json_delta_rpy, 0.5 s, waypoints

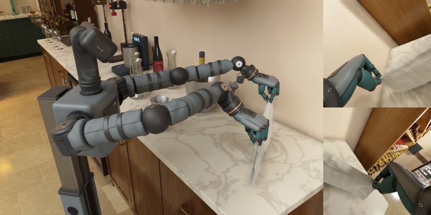R 621 25 185, 17 0 -99, 95 -27 16, 0, tips 15 38 125, 17 50 125, 6 45 63, -10 43 55, -22 42 51. L 704 360 186, 30 10 -95, -94 19 -28, 0, tips 10 -31 123, 19 -39 121, 7 -45 63, -10 -43 56, -22 -42 51. Camera 510 -784 716, -23 86 -45, 97 23 -6

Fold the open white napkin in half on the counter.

{"right": {"position": {"x": -0.2, "y": -0.1, "z": -0.8}, "thumb": {"thumb_x": 4.8, "thumb_y": 37.4, "thumb_z": -18.9}, "index": {"index_x": 7.0, "index_y": -35.4, "index_z": -22.2}, "middle": {"middle_x": 0.0, "middle_y": 0.0, "middle_z": -0.1}, "ring": {"ring_x": -0.5, "ring_y": -0.7, "ring_z": 0.6}, "little": {"little_x": 0.4, "little_y": 0.0, "little_z": 0.0}}, "left": {"position": {"x": 0.6, "y": -0.2, "z": -0.3}, "thumb": {"thumb_x": 9.0, "thumb_y": -30.8, "thumb_z": -13.2}, "index": {"index_x": 5.1, "index_y": 23.3, "index_z": -16.3}, "middle": {"middle_x": -0.1, "middle_y": 0.3, "middle_z": 0.6}, "ring": {"ring_x": -0.1, "ring_y": -0.2, "ring_z": -0.2}, "little": {"little_x": 0.6, "little_y": 0.4, "little_z": 0.6}}}
